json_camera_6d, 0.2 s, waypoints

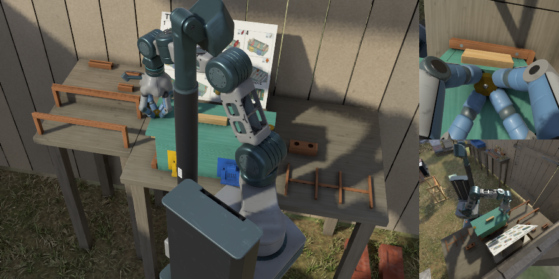R -173 -98 1558, -2 72 70, 73 -47 50, 20, tips 0 -25 156, 18 0 155, 0 14 154, -19 0 156. Base. Camera 1223, 2 -71 -70
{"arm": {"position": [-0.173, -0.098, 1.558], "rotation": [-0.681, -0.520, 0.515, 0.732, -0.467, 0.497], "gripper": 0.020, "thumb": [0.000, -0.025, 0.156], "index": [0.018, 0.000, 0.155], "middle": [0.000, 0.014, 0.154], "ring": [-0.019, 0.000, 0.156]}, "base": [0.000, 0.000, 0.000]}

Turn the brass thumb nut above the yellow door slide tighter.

{"arm": {"position": [-0.178, -0.097, 1.559], "rotation": [-0.277, -0.679, 0.680, 0.961, -0.183, 0.208], "gripper": 0.005, "thumb": [0.000, 0.003, 0.141], "index": [-0.015, -0.005, 0.131], "middle": [0.000, -0.009, 0.139], "ring": [0.015, -0.005, 0.133]}, "base": [0.000, 0.000, 0.001]}
